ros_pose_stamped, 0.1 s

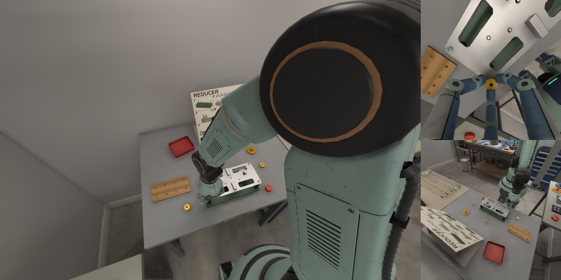R 294 159 94, -1 0 -100, -94 -34 1, 19, tips 0 -17 147, 16 8 146, -16 9 146. Base. Camera 46 197 715, 64 -11 -76, -17 -99 0
pose: {position: {x: 0.2941, y: 0.1593, z: 0.0937}, orientation: {x: 0.817, y: -0.576, z: -0.004, w: 0.000}}
gripper: {position: 0.0187}
thumb: {thumb_x: 0.0000, thumb_y: -0.0167, thumb_z: 0.1466}
index: {index_x: 0.0156, index_y: 0.0075, index_z: 0.1463}
middle: {middle_x: -0.0156, middle_y: 0.0090, middle_z: 0.1462}
base: {forward: 0.0000, left: 0.0000, turn_left: 0.000}

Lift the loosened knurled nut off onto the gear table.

pose: {position: {x: 0.2922, y: 0.1596, z: 0.1102}, orientation: {x: 0.796, y: -0.605, z: -0.003, w: 0.002}}
gripper: {position: 0.0042}
thumb: {thumb_x: 0.0000, thumb_y: -0.0035, thumb_z: 0.1403}
index: {index_x: -0.0014, index_y: 0.0004, index_z: 0.1373}
middle: {middle_x: 0.0012, middle_y: -0.0002, middle_z: 0.1363}
base: {forward: -0.0002, left: 0.0000, turn_left: 0.000}
